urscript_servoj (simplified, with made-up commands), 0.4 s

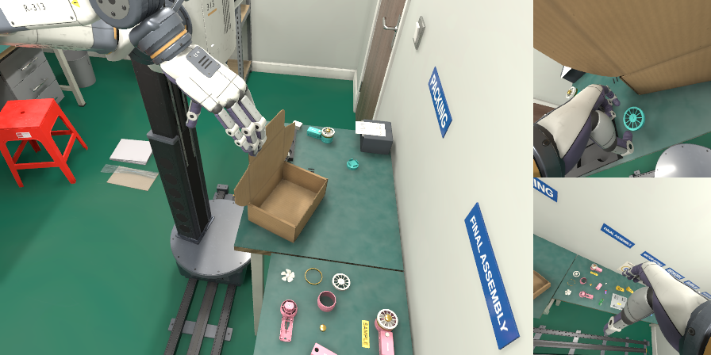R joints 43 123 -25 114 116 -63 9, 378 -472 607, 0 0 -100, 100 0 0, 96, tips 15 -12 123, 21 106 124, 4 106 125, -13 107 122, -28 104 102. L joints -23 7 -44 106 -46 -67 68, 277 42 31, 0 0 -100, -97 -26 0, 36, tips 15 -12 113, 15 -83 113, 6 -44 74, -10 -40 66, -21 -39 59. Torso joints 896. Base. Camera 594 -854 965, -24 64 -73, 93 36 1
right: servoj([0.7569, 2.1430, -0.4314, 1.9978, 2.0186, -1.1051, 0.1597])
right: rq_move(0)
right: set_thumb([0.015, -0.012, 0.123])
right: set_index([0.021, 0.106, 0.124])
right: set_middle([0.004, 0.106, 0.125])
right: set_ring([-0.013, 0.107, 0.122])
right: set_little([-0.028, 0.104, 0.102])
left: servoj([-0.4081, 0.1223, -0.7651, 1.8441, -0.7971, -1.1724, 1.1936])
left: rq_move(158)
left: set_thumb([0.015, -0.012, 0.113])
left: set_index([0.015, -0.083, 0.113])
left: set_middle([0.006, -0.044, 0.074])
left: set_ring([-0.010, -0.040, 0.066])
left: set_little([-0.021, -0.039, 0.059])
set_torso([0.896])
set_base([0.000, 0.000, 0.0000])

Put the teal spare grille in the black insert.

right: servoj([0.7595, 2.1437, -0.4334, 1.9976, 2.0196, -1.1055, 0.1581])
left: servoj([-0.3457, 0.1279, -0.8112, 1.7375, -0.7837, -1.1573, 1.2714])
left: rq_move(157)
left: set_thumb([0.015, -0.011, 0.112])
left: set_middle([0.006, -0.043, 0.074])
left: set_little([-0.021, -0.039, 0.060])
set_base([0.000, 0.000, -0.0003])
